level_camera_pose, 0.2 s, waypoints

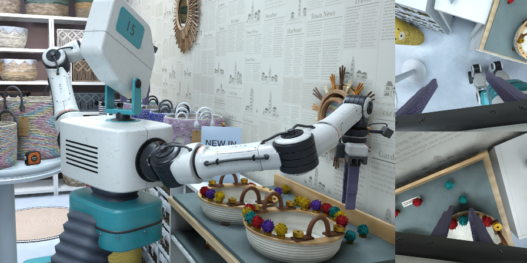R 414 345 1122, -2 100 1, -16 0 -99, 40. L -237 118 1625, 0 100 0, 70 0 -71, 128. Base. Camera 1274, 0 14 99, 100 -2 0
R603586531498600501484500401040 L441530656500600500570500429128 B500500500

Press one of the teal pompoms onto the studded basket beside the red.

R606594530500600500484500401040
